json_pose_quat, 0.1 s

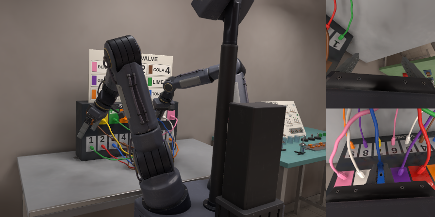R 592 -114 211, 53 0 -85, 0 100 0, 14. L 442 307 202, 37 34 -86, -75 66 -6, 110. Base. Camera -673 622 475, 85 -51 -14, -51 -86 5
{"right": {"position": [0.592, -0.114, 0.211], "rotation": [0.275, 0.001, 0.962, -0.001], "gripper": 0.014}, "left": {"position": [0.442, 0.307, 0.202], "rotation": [0.250, -0.402, 0.877, 0.081], "gripper": 0.110}, "base": [0.000, 0.000, 0.000]}

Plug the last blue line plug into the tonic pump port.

{"right": {"rotation": [0.276, 0.003, 0.961, 0.000], "gripper": 0.000}, "left": {"position": [0.426, 0.355, 0.193], "rotation": [0.246, -0.435, 0.859, 0.111]}}
